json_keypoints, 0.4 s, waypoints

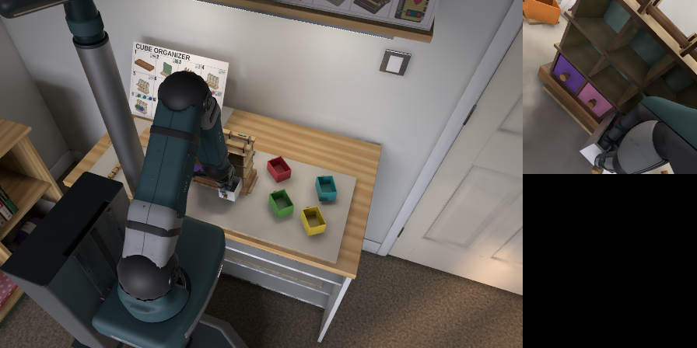R 7 462 89, -1 -13 -99, -5 99 -13, 0, tips 14 39 125, 21 53 125, 4 52 125. Base. Camera 358 -250 1108, -19 62 -76, 94 33 3
{"arm": {"points": [7.8, 477.6, 207.8, 7.3, 451.7, 90.2, 6.2, 471.5, 87.5], "thumb": [14.4, 39.4, 124.9], "index": [20.9, 53.5, 124.9], "middle": [4.1, 52.4, 125.1]}, "base": [0.0, 0.0, 0.000]}

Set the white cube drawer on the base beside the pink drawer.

{"arm": {"points": [9.8, 480.3, 205.3, 8.3, 467.7, 85.6, 7.2, 487.6, 85.1], "thumb": [14.5, 55.0, 119.4], "index": [20.0, 45.2, 121.6], "middle": [4.7, 43.2, 120.4]}, "base": [0.1, 0.0, 0.000]}
